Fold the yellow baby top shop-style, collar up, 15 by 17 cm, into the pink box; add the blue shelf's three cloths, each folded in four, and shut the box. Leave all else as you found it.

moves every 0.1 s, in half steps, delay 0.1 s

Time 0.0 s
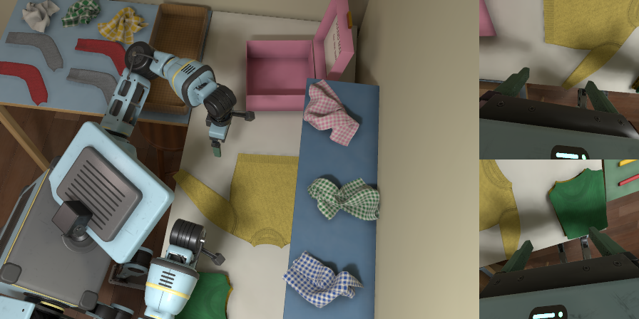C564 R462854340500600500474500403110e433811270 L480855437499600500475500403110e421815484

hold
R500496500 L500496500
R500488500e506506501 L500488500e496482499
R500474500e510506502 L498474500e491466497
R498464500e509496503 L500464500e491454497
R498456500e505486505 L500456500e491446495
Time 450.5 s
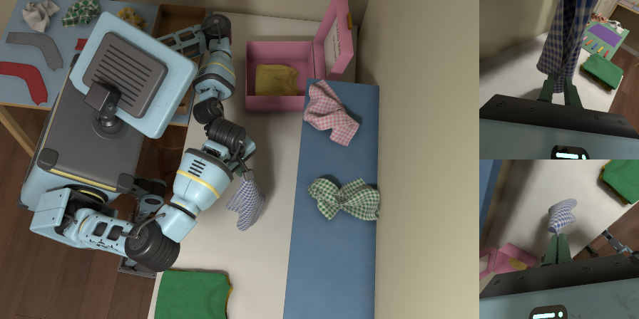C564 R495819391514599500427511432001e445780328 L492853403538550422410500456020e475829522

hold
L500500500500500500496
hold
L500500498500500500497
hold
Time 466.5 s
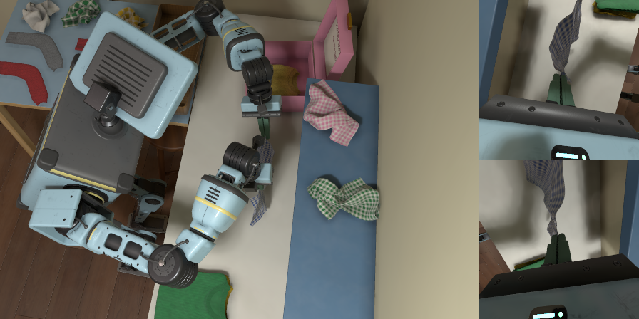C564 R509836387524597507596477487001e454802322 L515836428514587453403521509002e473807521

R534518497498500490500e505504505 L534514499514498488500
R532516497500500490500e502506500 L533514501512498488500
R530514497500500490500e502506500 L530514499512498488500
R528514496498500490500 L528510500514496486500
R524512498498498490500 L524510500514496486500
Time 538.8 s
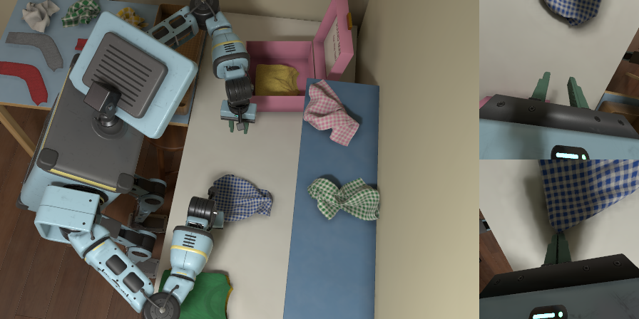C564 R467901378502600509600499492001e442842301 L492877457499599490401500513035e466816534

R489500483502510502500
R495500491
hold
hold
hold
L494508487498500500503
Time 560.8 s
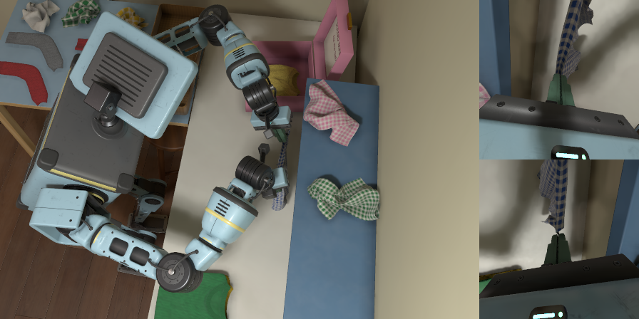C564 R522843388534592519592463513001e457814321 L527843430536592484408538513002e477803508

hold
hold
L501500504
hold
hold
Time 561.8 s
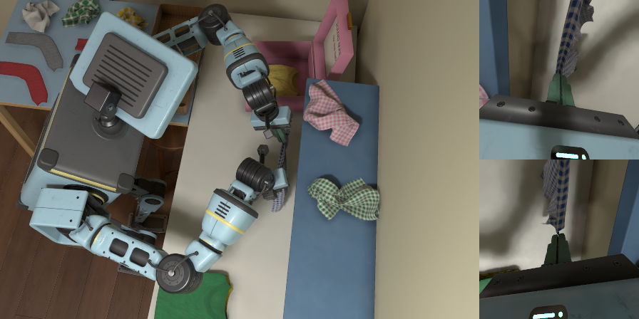C564 R522843388534592520592463514001e457815320 L527843430536592484408538513002e476803508

hold
hold
hold
hold
hold
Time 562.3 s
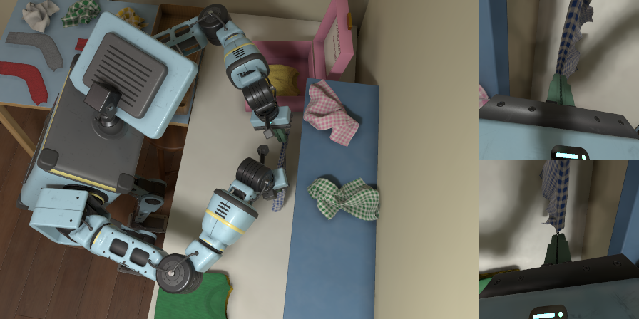C564 R522843388534592520592463514001e457815320 L527843430536592484408538513002e476803508

hold
hold
hold
hold
hold
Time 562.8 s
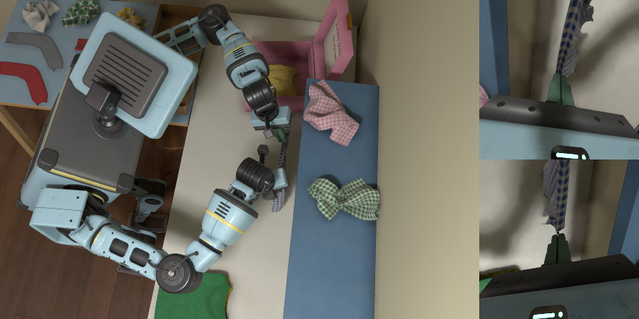C564 R522843388534592520592463514001e457815320 L527843430536592484408538513002e476803508

hold
R499504482 L500500490
R497508468 L498500472
R495510454 L495500456
R496512448 L496500450
R495514444e476506461 L496498446
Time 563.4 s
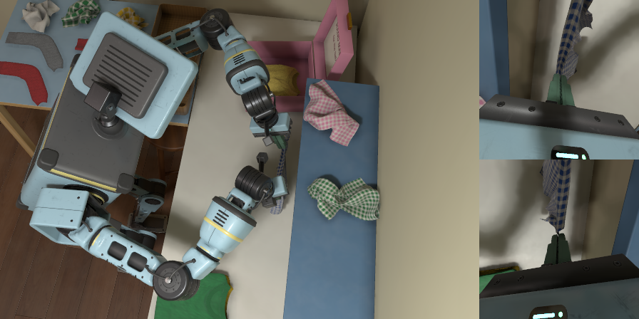C564 R521845380534592520592463514001e454817315 L526843422536592484408538513002e478802501

R493516444 L493498444
R494514448 L494498446
R495516456 L495500454
R497516468 L497500466
R499516480 L499500478
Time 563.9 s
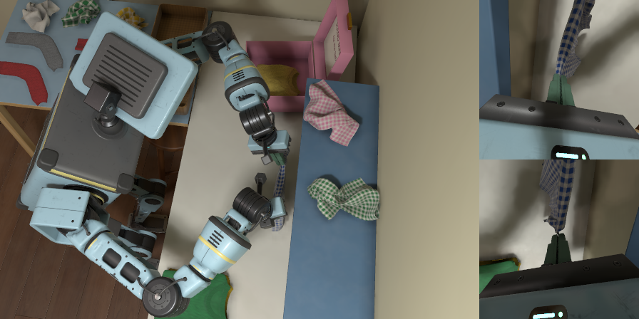C564 R519849369534592519592464514001e449819307 L525843410535592485408537512002e480802491

R501516494 L499502492e499494492
R501516506 L501504506
R501516518 L501510520
R500516526 L502518528
R501518530 L503522532
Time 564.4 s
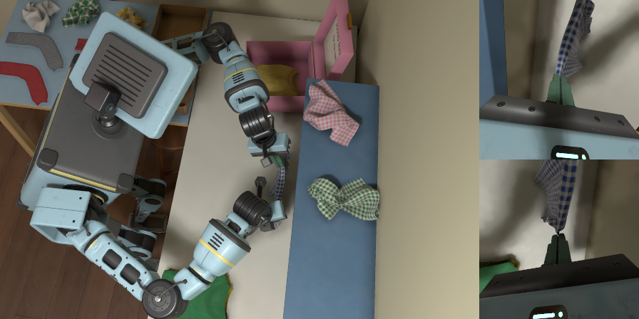C564 R520853370533592519592464514001e448822306 L525845410536592485408538512002e480802490

R501518530 L503522532
R500518528 L501522530
R498516527 L498522529
R498516525 L496520527
R495514523 L496518525
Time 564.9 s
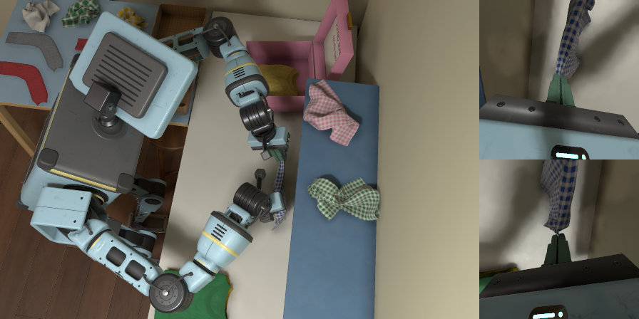C564 R519858378533592519592464514001e451824310 L525851418536592485408538512002e480805498

R491514524 L494518525
R489514522e505498507 L490518524e494502527
R487514522 L485518523
R483514521 L483518523
R480516517 L483522521
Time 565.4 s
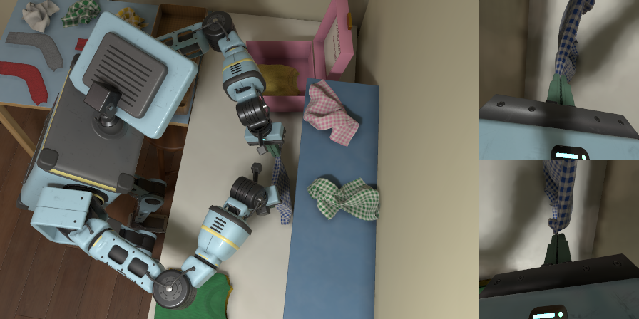C564 R516862384534592519592464514001e453825313 L522856425536592485408538512002e478807507

R480518515 L480524517
R474522512500500502500 L474528514500500502500
R465526511 L466534515501500504500
R457528511500500502500 L460538514
R453530511501500504500 L456540515500500502500
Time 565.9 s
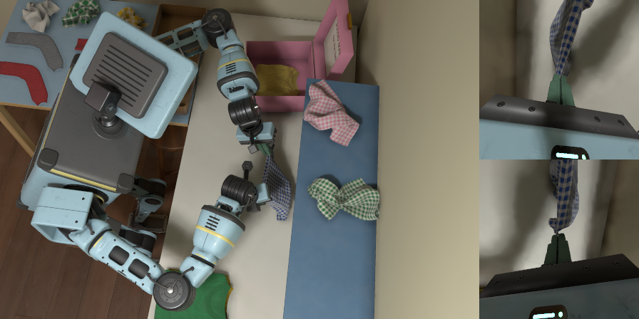C564 R508868388533593520593465513001e452828311 L514865429534593485408536512002e477811512

R459528510 L459536512501500504500
R469522507501500504500 L469528509e497504509
R482512503 L483516505
hold
hold
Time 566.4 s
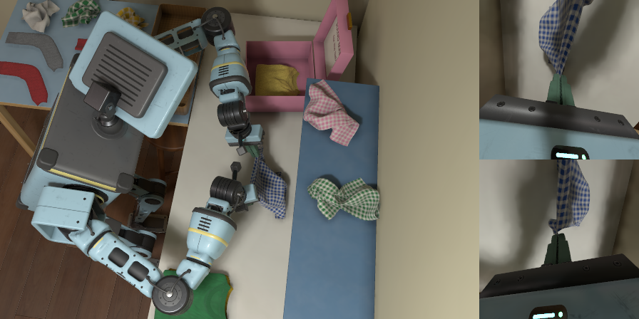C564 R501873390530593520593467513001e451830310 L507871431533593485407535513002e477813515

L500500502
hold
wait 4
R486512498498504502500 L486514502501500504500
R469526499497508505500 L472528502501500506500
R460536500497508507500 L460538502503500506500
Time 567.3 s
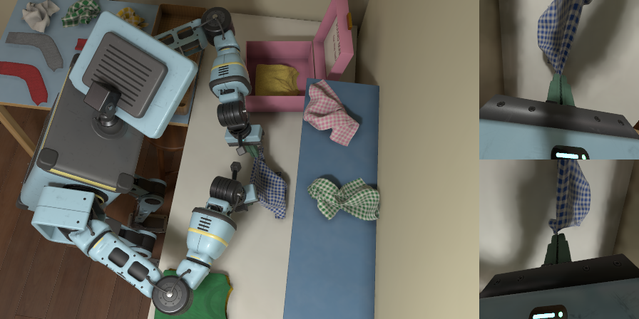C564 R500874390530593520594468512001e451831310 L505872431531594485407533513002e477814515

R454540501499508506500 L454544503503500506500
R447544500499510506500e493514491 L448550504501500508500
R445544500499510506500 L448550504501500508500
R449542500499510506500 L448548504501500508500e503520495
R451542499497508507500 L450546502501500508500e503516495
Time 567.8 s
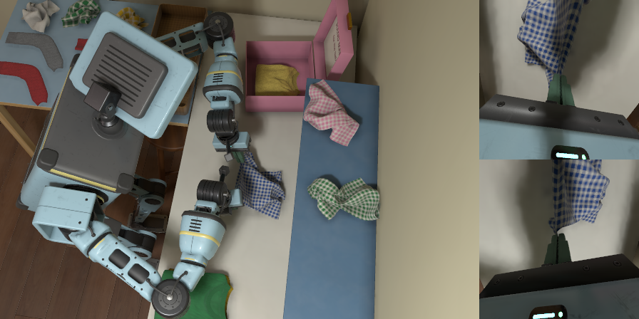C564 R486886390526595516596473504001e449836308 L492885432525596486404526513002e478820515

R453540497497508509500 L454544501503500506500
R453538497497508509500 L454542501503500506500
R453540495497508509500 L453544499505498507500
R455538495497508507500 L453542499505498507500
R457534495497508507500 L457538498503500508500
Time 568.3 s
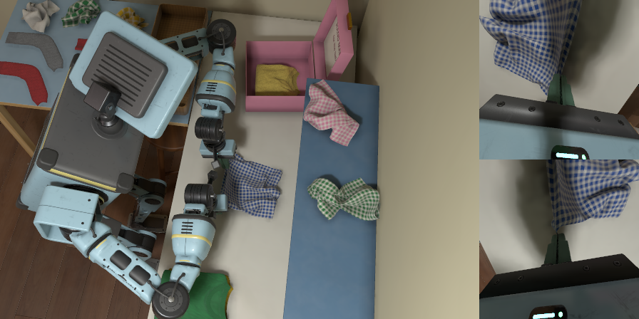C564 R473896390520597512598480497001e448842308 L479896431519598488403520513002e479827512

R459532496497508509500 L459534498503500508500
R467526497497508509500 L467530499505500507500
R475520496497506507500 L476522500505500505500
R487512496 L486512500
R496504499498502502500
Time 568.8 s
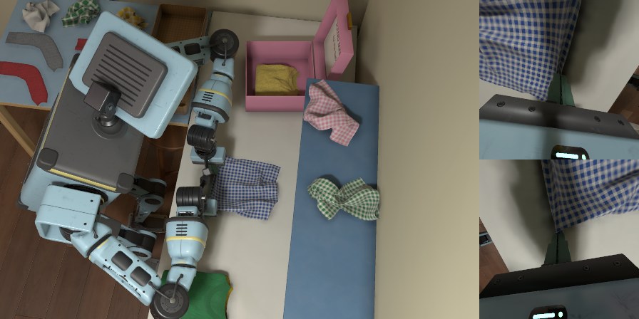C564 R465903389515598509599486491001e447846308 L470904431513599491402514514002e480831508

R498500498
hold
R500500498500500500510 L500500502500500502510
R498502498498500502508 L496502503501500504508
R494502501499502504513 L494502503501500504510
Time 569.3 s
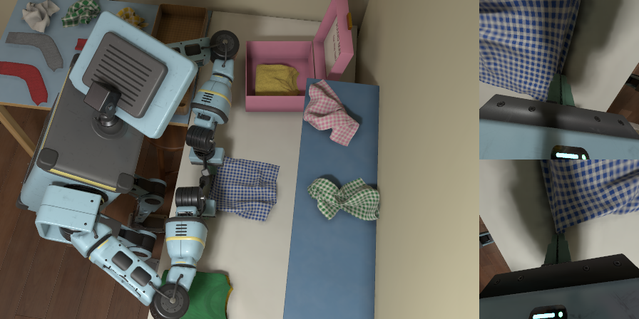C564 R464903389515599509599486490010e447846308 L470904431512599491402514514012e480831509

R492500501499502504500 L494500501501500504500
R492500501499502504518 L492500501501500504510
R492502501499502506500 L490502502501500504500
R490502500499504506508 L490502502501500506508
R490502500499504504500 L490502502501500506500
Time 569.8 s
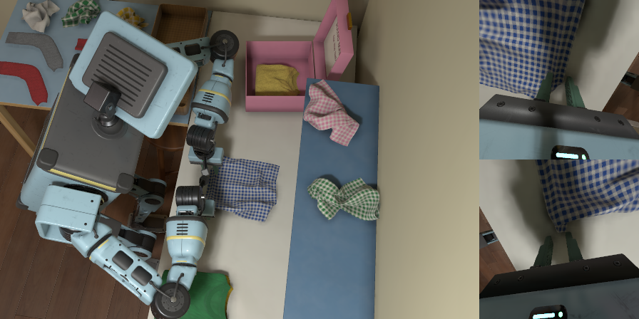C564 R462904389511599507599490489026e447847309 L468904431509599492401510514026e480832509

R490500500499502504500 L490500500501500504500e502496498
R488500500 L488500502e501494496
R490496498 L488496502
R493488497500500502500 L492486501500500502500
R500478498e504482499 L498476502
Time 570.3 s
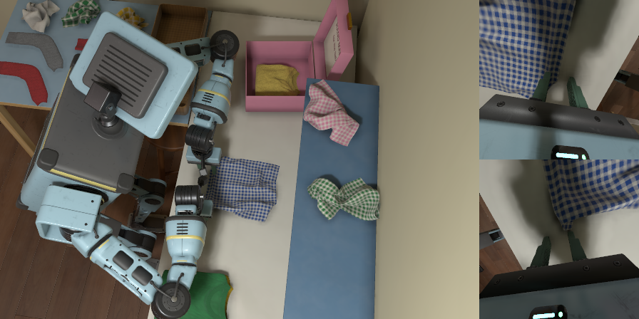C564 R459903389508600506599493487034e447847308 L465904432506600492401507514034e480831509

R504468499500500502500e506476501 L503464504501500504500
R506460501501500504500e509472503 L501458504
R506462499 L503462504503500504500
R504470499501500504500 L503472506503498504500
R502484500 L507484505500484502500
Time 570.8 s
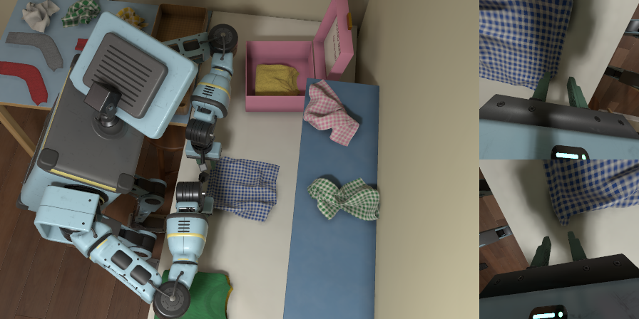C564 R460895388505600507599496487034e449841308 L465895432503600493401504514034e480826510

L509496507498468502500
L513500508500462502500
R500500500 L518500509500462502500
L520500509500462502500
L524500510499462504500e494496515
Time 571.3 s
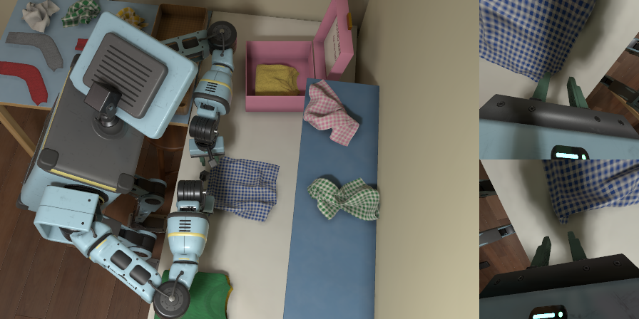C564 R460893388504600507599497487034e449840308 L469893435503600494401502484034e479826513

L526500512498462502500
L530500514500462502500
L530502514500462502500
L532500513500462502500
L533500515500462502500
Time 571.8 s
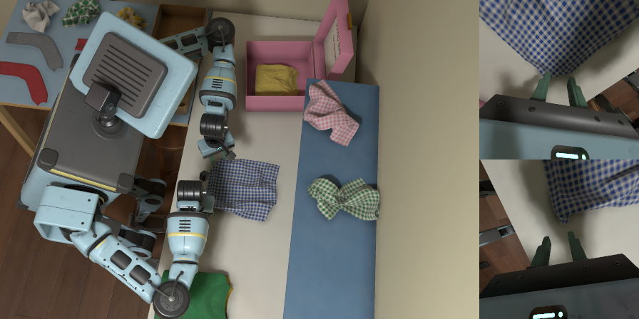C564 R460893388504600507599497487034e449840308 L476893438502600495413499450034e477826517

L534498513500464502500
L534498513500464502500
L532500513500462502500e496496511
L530500514498462502500e495496509
L530500514498462502500e495498509
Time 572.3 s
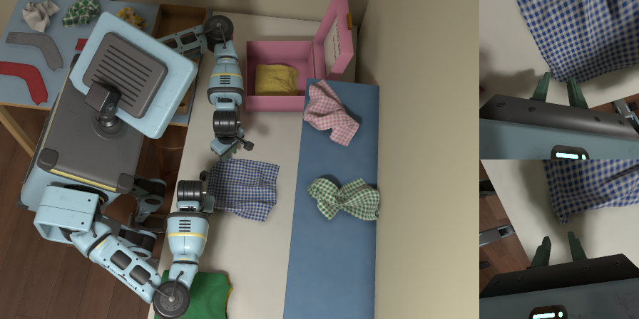C564 R460893388504600507599497487034e449840308 L484893442501600496433498426034e476826519

L530500512500462502500
L528500510500462502500
L524500509501462504500
L520500509500462502500
L515500508500464502500
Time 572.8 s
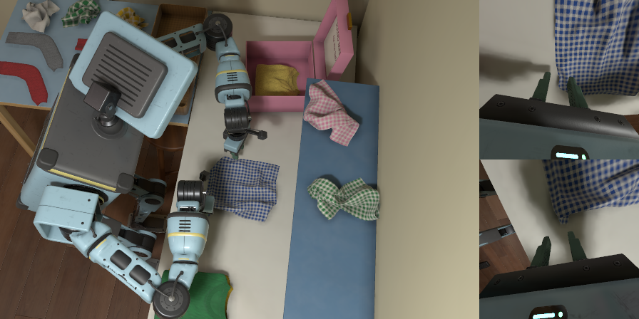C564 R460893388504600507599497487034e449840308 L493893445500600496467497406034e475827521

L513500506500466502500
L509500503500478502500
hold
hold
L496512499
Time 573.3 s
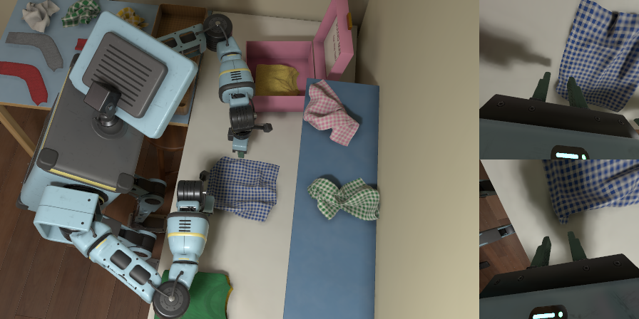C564 R460893388504600507599497487034e449840308 L495893446499600497487497401034e475827521

L492526499
L490536498e502510498
L488540498
L488542498
L488540498
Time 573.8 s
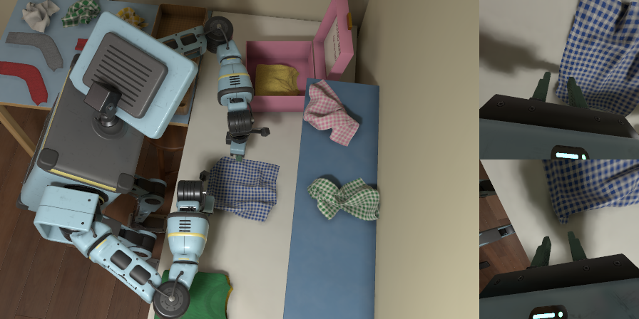C564 R460893388504600507599497487034e449840308 L492901445499600497486497401034e476831520

L491534497
L493526497
L496514499
L498506500500500500496
L498506498
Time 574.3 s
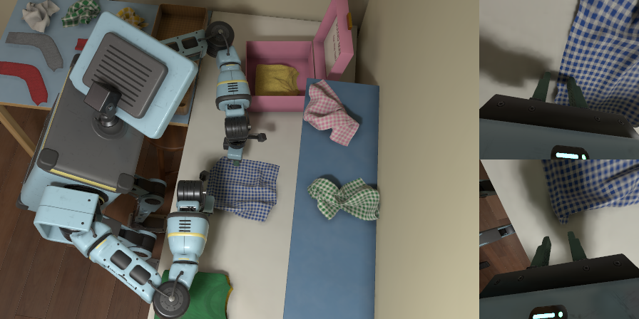C564 R460893388504600507599497487034e449840308 L490908445499600497486497401034e476834520

L497506496500500500495
L499504494
L499504496502500500496
L499506496
L499506496500500500496
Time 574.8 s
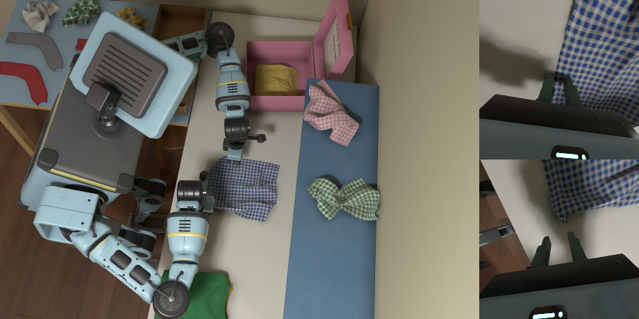C564 R460893388504600507599497487034e449840308 L490908444500600497486497401021e476834518

L499506496
L499506496500500500496
L497506494
L497506496500500500496
L499506496
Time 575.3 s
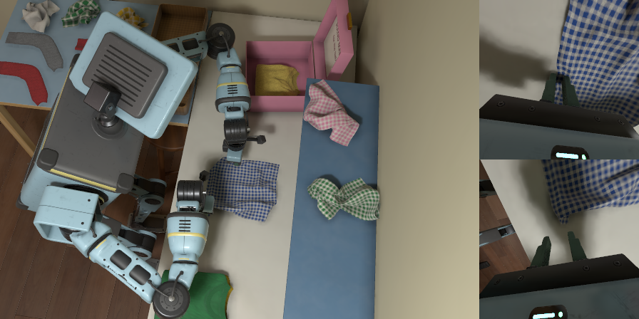C564 R460893388504600507599497487034e449840308 L490908443500600497486497401014e477834518

L499506496502500502497
L499506494
L499506496500500500500
L500506498500500500495
hold
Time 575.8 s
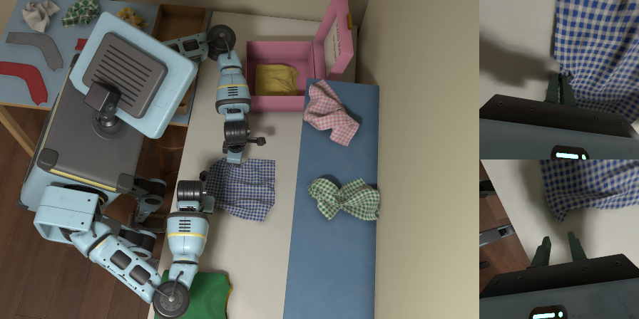C564 R460893388504600507599497487034e449840308 L490907441500600497486497401002e477834516

hold
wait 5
L498494498
L495482497
L495468495e502478500
L493460495e502472500
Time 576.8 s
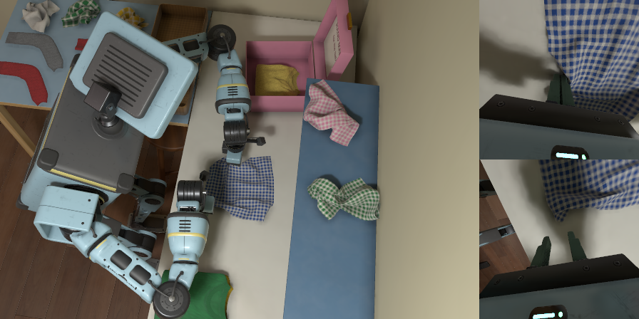C564 R460893388504600507599497487034e449840308 L490906441499600498486497401002e477834516

L493454495
L493452495
L495452495
L495454493498500500500
L493458493
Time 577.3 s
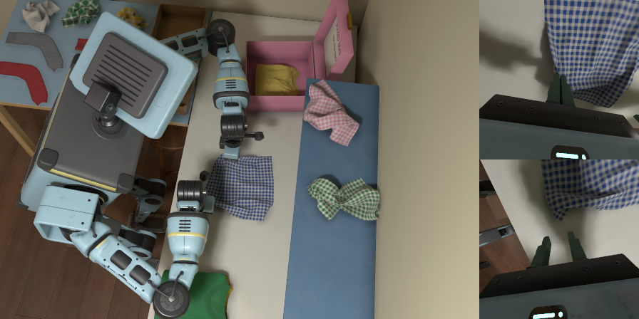C564 R460893388504600507599497487034e449840308 L488892439499600497486497401002e478826516

L495462495
L497470496
L497478496
L498486498
hold
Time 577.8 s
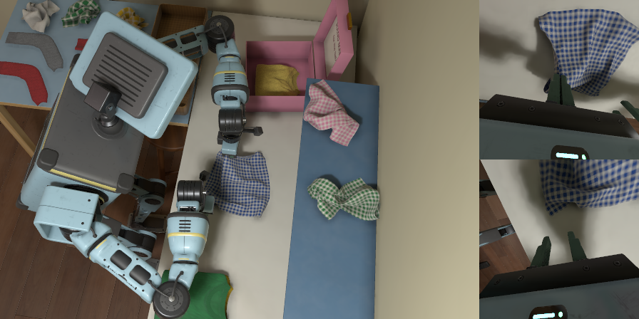C564 R460893388504600507599497487034e449840308 L487884438499600496486496401002e478823516

hold
hold
R498492490 L498502490504500499500
R497486480 L497504480508498499500e512488470
R498480472502500502500 L497504470508500499500
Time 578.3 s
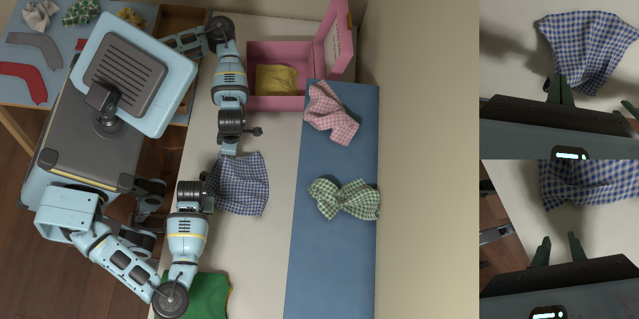C564 R460892386504600507599497487034e447839306 L486884436500600499487499401002e479822512

R497478466 L497502466508500499500
R495474464502500502500 L495504464508500499500
R495474464502500502500 L495504464508500499500
R495476466 L495506464508500499500
R497478468502500502500 L495506464508500497500
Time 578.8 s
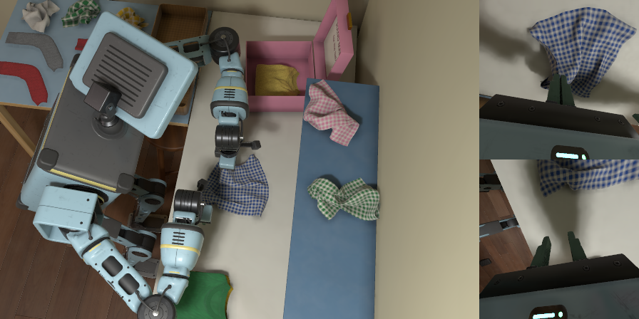C564 R459885377503600509599499487034e440835298 L485885426500600506487506401002e482821499

R496482474 L495510466508500497500
R497486480502500502500 L497514466508500499500
R498492490 L497522464506500499500
L495526464506500499500
R500500500 L495530466506500499500
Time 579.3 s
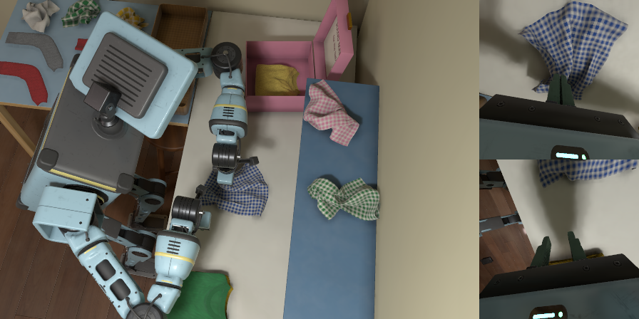C564 R458882373502599511599500487034e435834294 L484890417502599513487513402002e484823486

L497532468506500499500e500512449
L497532470506500499500e499512452
L496528472506500499500e497514454
L497522478506500499500e496510460
L498518484506500499500
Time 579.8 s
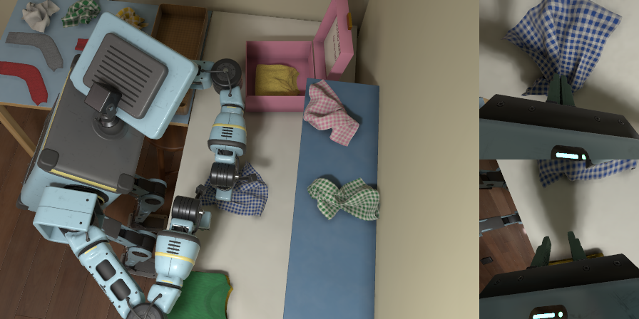C564 R458882373502599511599500487034e435834294 L483897410502598518487518403002e484826476

L499508492
hold
L500500500
hold
hold
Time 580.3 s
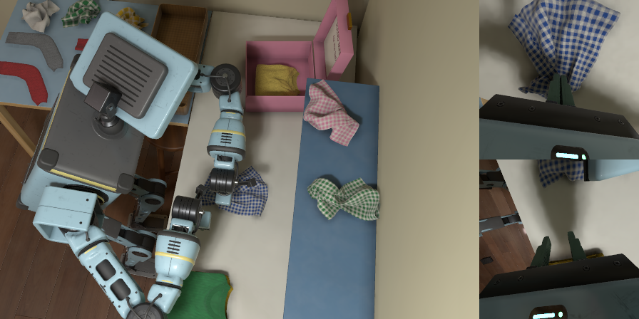C564 R458882373502599511599500487034e435834294 L483899408502598520487520403002e483827472

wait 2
L499500496498500500510
L499502492496500501518
L498502490494500501500
L498502490494500501510
L498502490494500501500
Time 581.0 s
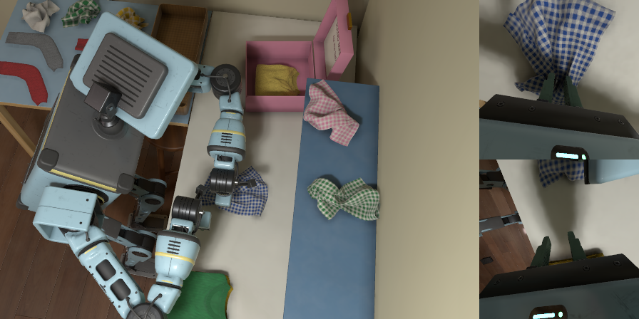C564 R458882373502599511599500487034e435834294 L482899406502599517487517402030e483828472

L499500492494500501500
L499486496494500501500
L500472502494500501500
L499456506494500501500
L497446507494500501500
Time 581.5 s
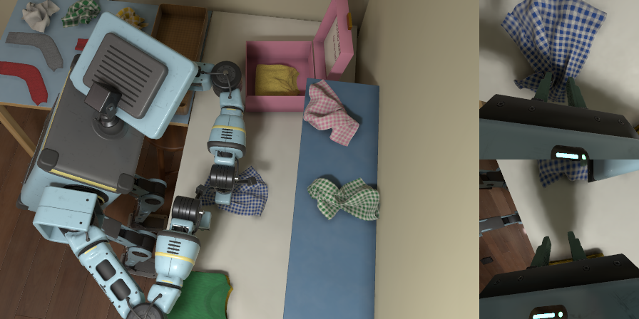C564 R458882373502599511599500487034e435834294 L482894406501599511487511402030e484826475

L499450508494500501500
L499464508494504501500
L500482510494516501500
L498494512496530501503e500490524
L498500516496536499500
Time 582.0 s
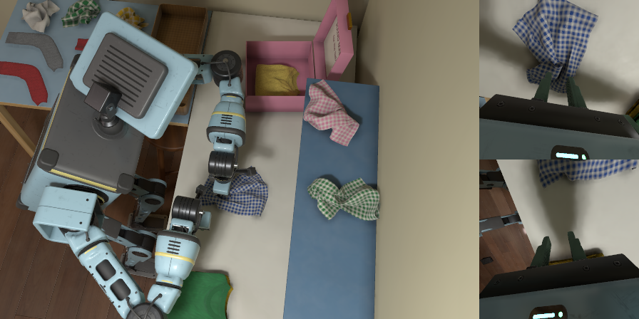C564 R458882373502599511599500487034e435834294 L482886408501600505475505403032e484822482

L498502516496538499500
L497504521498538500500
L495500523498538500500
L496500525496538499500
L496502525496538499503
